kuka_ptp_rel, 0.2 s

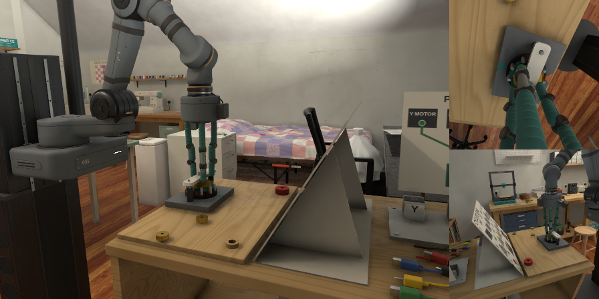R joints -21 23 12 124 -14 51 16, 486 51 91, 0 0 -100, -50 -86 0, 39. Torso joints 729. Base. Camera 891 -716 330, -40 90 -20, 92 40 -2

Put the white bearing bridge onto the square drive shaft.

PTP_REL {A1 -0.15, A2 0.21, A3 0.99, A4 0.73, A5 0.57, A6 -2.04, A7 0.55}
GRIP(35.3)
